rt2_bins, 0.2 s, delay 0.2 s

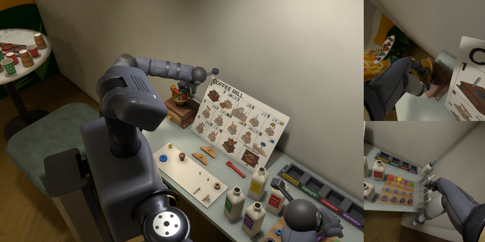R 441 -330 1139, 0 0 -100, 100 0 0, 96, tips 15 -12 123, 21 106 124, 4 106 125, -13 107 122, -28 104 102. L 481 526 969, 0 0 -100, 7 -100 0, 18, tips 16 -31 123, 23 -63 125, 6 -63 124, -10 -40 63, -21 -39 57. Base. Camera -23 -544 1939, 28 66 -70, 91 -41 -1

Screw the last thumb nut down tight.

0 128 128 128 128 128 128 0 128 128 128 128 128 128 128 128 128 128 128 128 128 128 128 128 127 128 127 127 48 248 127 131 130 129 127 129 128 126 129 128 128 127 127 128 127 128 128 128
